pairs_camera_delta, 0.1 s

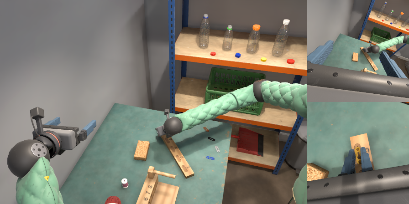R 53 161 1439, -20 22 96, 92 -30 26, 14. L -239 63 786, 22 -32 92, 98 5 -21, 110. Camera 1120, -6 -74 -66

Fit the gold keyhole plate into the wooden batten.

R: position x=-1 y=-1 z=+5 grip=-4 | L: position x=+0 y=+0 z=+0 rotation rx=+0.1 ry=+0.1 rz=+0.0
